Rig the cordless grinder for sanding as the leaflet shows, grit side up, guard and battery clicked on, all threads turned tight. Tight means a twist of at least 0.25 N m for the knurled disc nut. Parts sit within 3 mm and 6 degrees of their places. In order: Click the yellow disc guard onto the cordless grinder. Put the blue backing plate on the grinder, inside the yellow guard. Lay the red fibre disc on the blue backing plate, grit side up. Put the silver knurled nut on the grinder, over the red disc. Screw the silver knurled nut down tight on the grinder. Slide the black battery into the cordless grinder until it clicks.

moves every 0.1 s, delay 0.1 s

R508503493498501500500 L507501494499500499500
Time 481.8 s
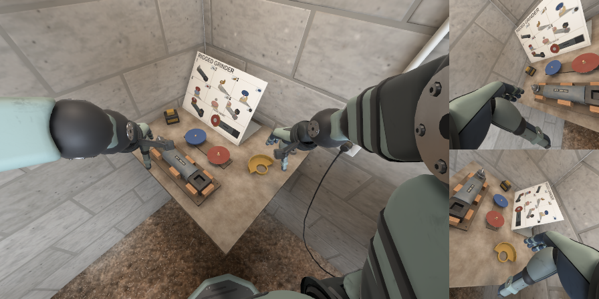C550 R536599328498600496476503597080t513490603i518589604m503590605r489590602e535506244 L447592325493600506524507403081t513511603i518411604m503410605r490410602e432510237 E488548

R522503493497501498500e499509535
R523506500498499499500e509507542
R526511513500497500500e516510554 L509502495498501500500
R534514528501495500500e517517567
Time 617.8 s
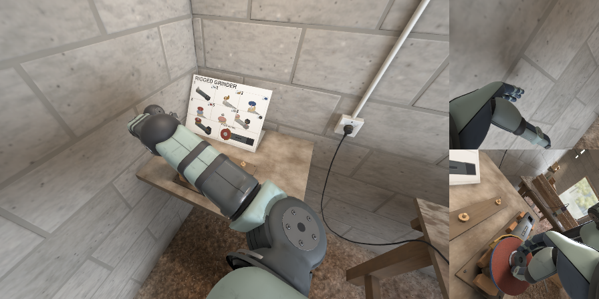C545 R462629366500600501583501444025t509521604i521557605m506561606r492534549e468560320 L383594262494600499585505448081t513511603i518411604m503410605r490410602e426516191 E442545

hold
Rt509514497m500491497r500501499
hold
R502500499500499501500t504507499i499497500m500495499
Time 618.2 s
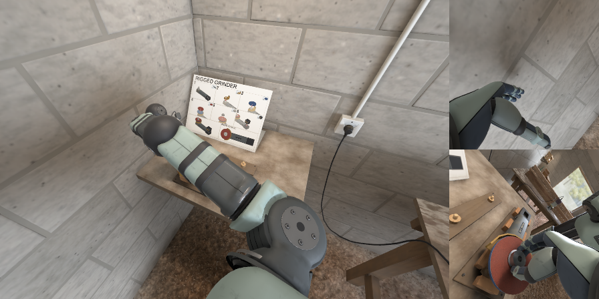C545 R462629366500600501579500439025t510521604i521558605m506560605r492535547e469562322 L383594263494600499585505448081t513511603i518411604m503410605r490410602e426516191 E442545

R502500500500497500500t499500500i500499500m499500500r500499501
R502500500500489500500t499500500i500501500m500501500
R501500499500477500500t500499500
R501499498500472500500i500501500m500502500
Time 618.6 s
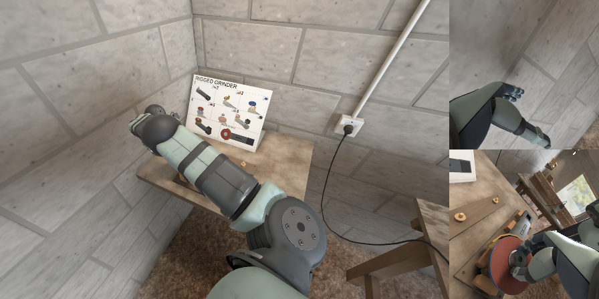C545 R463629366500600501586500449028t509519604i521559605m505560605r492535548e468561321 L383594263494600499585505448081t513511603i518411604m503410605r490410602e426516191 E442545

R501499498501476500500t500499500i500501500m500502500
R501499499501484500500t500495500i500505500m500505500
Rt502492500i500506500m500506500r500499503
R501500499500498500500t502494500i499505500m500504500r500499505
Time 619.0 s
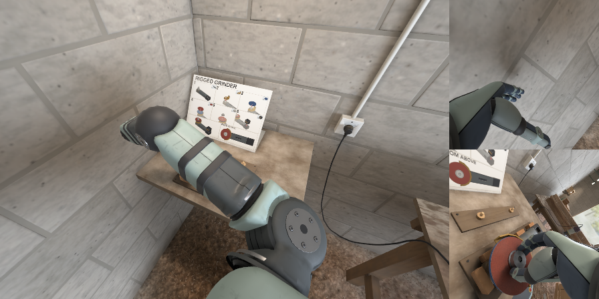C545 R463629366500600501597500476034t509516604i521563605m505564605r492535548e468555318 L383594263494600499585505448081t513511603i518411604m503410605r490410602e426516191 E442545

Rt502497500m500501500r500500506
Rt502500500
R501499498r500500503
hold
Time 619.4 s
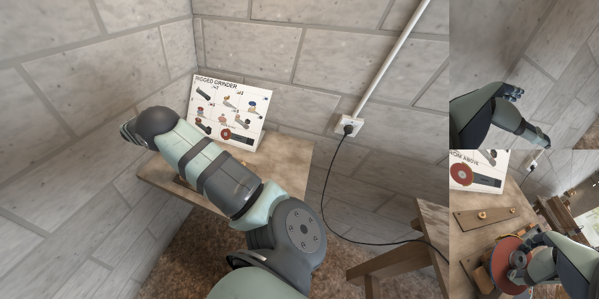C545 R462629366500600501597500477041t512512604i520566605m505566605r492534554e468555318 L383594263494600499585505448081t513511603i518411604m503410605r490410602e426516191 E442545

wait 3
Rt500502500i500498500m500498500
Rt500505500i500495500m500495500
Rt500505500i500495500m500495500
Rt500505500i500495500m500495500
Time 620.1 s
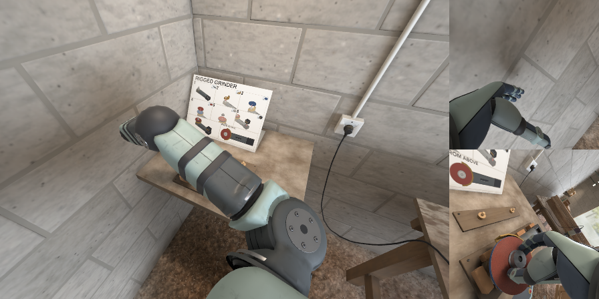C545 R462629366500600501597500477035t513515605i520563605m505563605r492534555e468554318 L383594263494600499585505448081t513511603i518411604m503410605r490410602e426516191 E442545

Rt500504500i500494500m500495500
Rt500504500i500495500m500495500
Rt500504500m500494500
Rt500499500i500500499m500494500
Rm500493499
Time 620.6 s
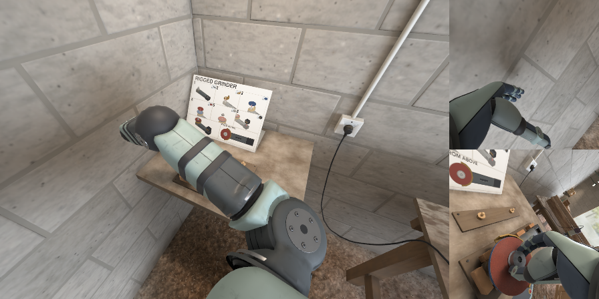C545 R462628366500600501597500477027t513519605i520558606m505559606r492534555e468554318 L383594263494600499585505448081t513511603i518411604m503410605r490410602e426516191 E442545

Rm500492499
Rm500492498
Rt500508499i499498500m500494498
Rt502522494i499492498m499488494r500500498
Rt503533488i498486496m499482492
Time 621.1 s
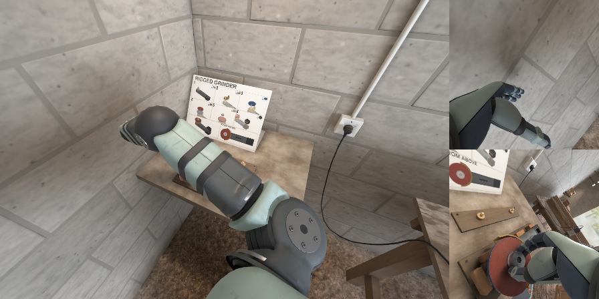C545 R462628366500600501597500477028t513518605i520558605m506558607r492534555e468555318 L383594263494600499585505448081t513511603i518411604m503410605r490410602e426516191 E442545

R500501499500501501500t504535485i498484495m499478490r500500497
R501501498500505501500
R501501498500510500500i498484495r500500498
R501501499500515500500t503534485m497477489r500500498
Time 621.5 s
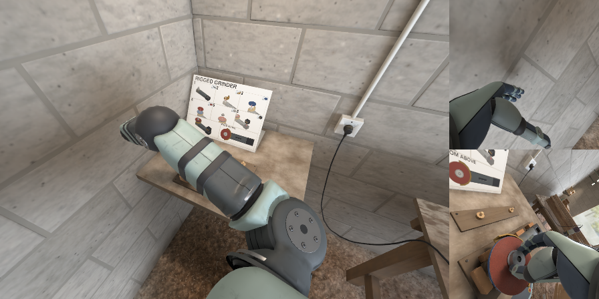C545 R462628366500600501597500474025t513520604i520557605m508559606r492534552e468555319 L383594263494600499585505448081t513511603i518411604m503410605r490410602e426516191 E442545

R501501499500520500500r500500498
R501501498500523501500
R501501498500524501500t507534485i497486495r500500498
R500501498500524501500e509508513
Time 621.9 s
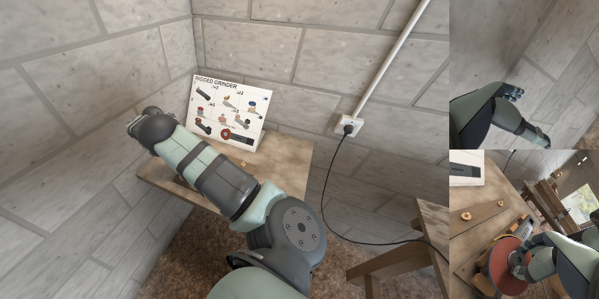C545 R463628366501600500587500450024t508520604i521555605m510559606r492534550e468560320 L383594263494600499585505448081t513511603i518411604m503410605r490410602e426516191 E442545

R500501497500523500500t513534485m493476489r500501498e510503513
R499501497500519501500
R499501497500515501500t517535485e508500509
hold
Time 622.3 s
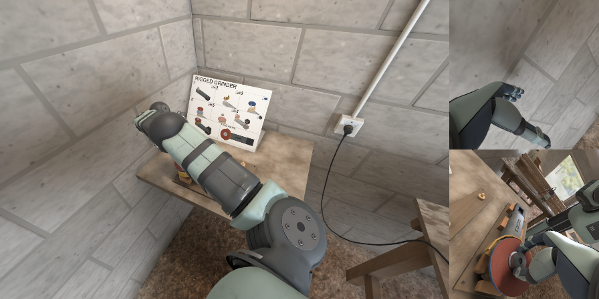C545 R463629366501600500568500427023t504521604i521555604m511559606r492534548e471562324 L383594263494600499585505448081t513511603i518411604m503410605r490410602e426516191 E442545

R499501497500504501500t518535484m493475488r499501499
Rt519535484
hold
Rt515528490i498490497m497482493
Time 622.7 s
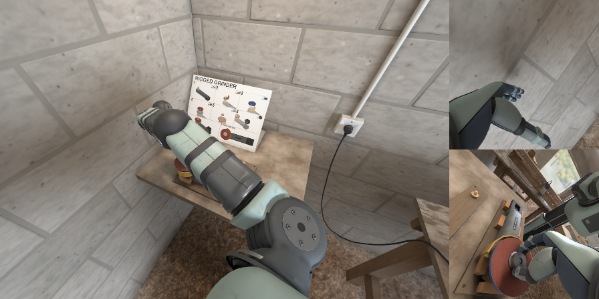C545 R463628366500600500563500422024t507520604i521554604m507559606r491535547e472561326 L383594263494600499585505448081t513511603i518411604m503410605r490410602e425516191 E442545

Rt504510498i499496499m501494498
R501499498t497500500i500499500m502502501e502497501
R501492499t497499499m502502500e503491500
R502484499i500499499m501503500e502488498
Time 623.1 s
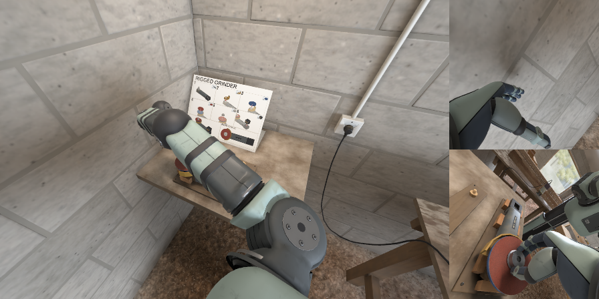C545 R463628366500600500563500422025t509519604i521557605m506558606r491536547e473560326 L383594263494600499585505448081t513511603i518411604m503410605r490410602e426516191 E442545

R502479498t499499499i499499499m502503499e501487496
R501480498t501496500i500503500m501503499r500499502e501488496
R500487498t503495501i500508501m500504500r501499504
Rt504493501i500512501m498506500r500500505
